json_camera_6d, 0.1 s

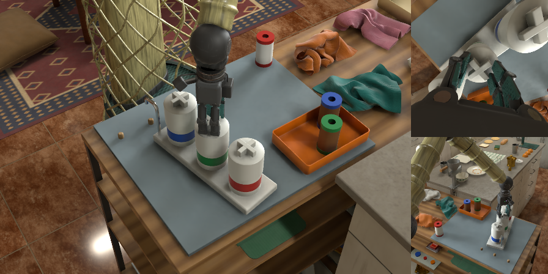R 15 -41 1341, 2 67 74, 21 -73 65, 48. Camera 1940, -2 -67 -74
{"arm": {"position": [0.015, -0.041, 1.341], "rotation": [-0.978, -0.142, 0.154, 0.209, -0.727, 0.654], "gripper": 0.048}}

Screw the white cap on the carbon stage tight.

{"arm": {"position": [0.015, -0.042, 1.339], "rotation": [-0.966, -0.179, 0.188, 0.259, -0.719, 0.644], "gripper": 0.060}}
